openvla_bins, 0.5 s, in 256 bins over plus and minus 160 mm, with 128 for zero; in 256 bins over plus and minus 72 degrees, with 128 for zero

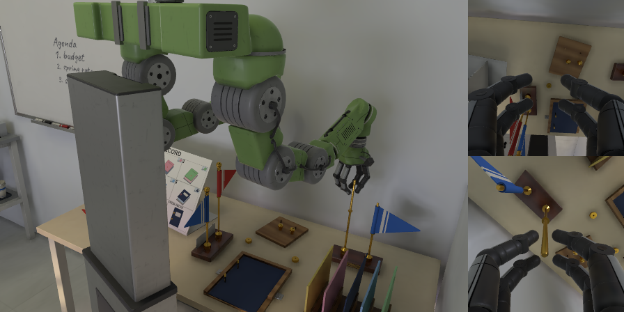R 382 105 1256, -1 93 36, -95 10 -29, 16, tips 18 -16 147, 18 15 146, -18 16 147, -18 -16 146. L 115 -38 1427, -2 93 36, 88 19 -44, 34, tips 18 25 147, 18 -25 146, -18 -25 146, -18 25 146. Base. Camera 815, 2 -93 -36

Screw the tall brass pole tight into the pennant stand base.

122 129 123 128 74 107 32 128 128 128 128 128 128 128 128 128 128 128 128 128 128 128 128 128 128 70 128 128 128 128 128 128 128 128 128 128 128 128 128 128 128
